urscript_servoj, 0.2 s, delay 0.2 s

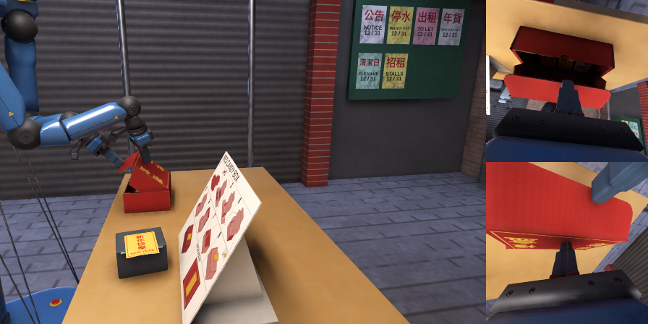R joints -19 13 95 15 -92 -4, 528 0 166, 17 34 -92, -45 86 23, 0. L joints -45 -14 115 -32 -68 47, 426 23 154, 71 -2 -71, 2 100 0, 0. Torso joints 766. Base. Camera 638 -1332 502, 19 95 -26, 98 -19 1
servoj([-0.3285, 0.2356, 1.6621, 0.2703, -1.6113, -0.0663]) # right
rq_move(255) # right
servoj([-0.7887, -0.2445, 2.0019, -0.5553, -1.1933, 0.8236]) # left
rq_move(255) # left
set_torso([0.766])
set_base([0.000, 0.000, 0.0000])

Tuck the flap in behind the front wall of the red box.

servoj([-0.3329, 0.2280, 1.6612, 0.2692, -1.6022, -0.0647]) # right
servoj([-0.7474, -0.2111, 1.8883, -0.5518, -1.1040, 0.8312]) # left
set_base([0.000, 0.000, -0.0001])
